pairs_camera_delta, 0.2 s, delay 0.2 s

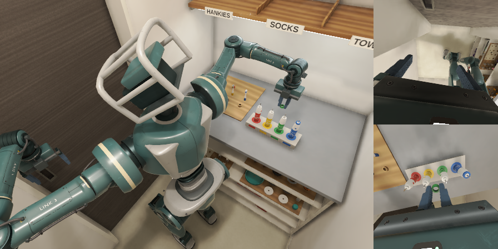R 464 -96 991, 8 64 76, 77 45 -46, 19. L -530 184 813, 9 64 76, 72 -57 40, 110. Base. Camera 943, -9 -64 -76

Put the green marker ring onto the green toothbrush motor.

R: position x=+20 y=+26 z=-3 rotation rx=+0.0 ry=+0.2 rz=-0.1 grip=-8 | L: position x=+0 y=+0 z=+0 | base forward=+0 left=+0 turn_left=+0.0
